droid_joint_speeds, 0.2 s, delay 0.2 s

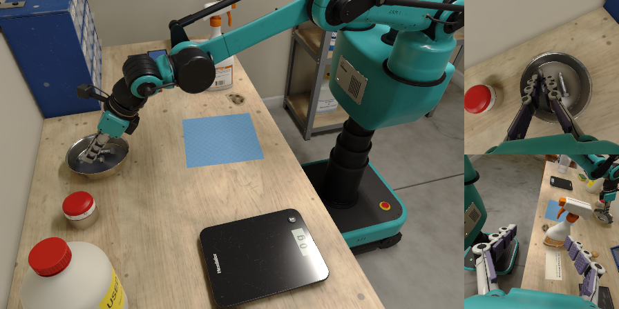R joints 23 20 130 53 108 76, 474 -156 248, 1 82 -57, 100 -1 0, 100. L joints 7 78 105 15 54 155, 943 237 59, 60 -13 -79, -22 -98 0, 8. Torso joints 228. Camera 776 891 615, -19 -70 -69, -96 27 0

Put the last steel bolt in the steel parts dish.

[0.00, 0.00, 0.00, 0.00, 0.00, 0.00, 0.14, 0.00, -0.01, 0.02, 0.00, 0.00, 0.00, 0.78, 0.000]
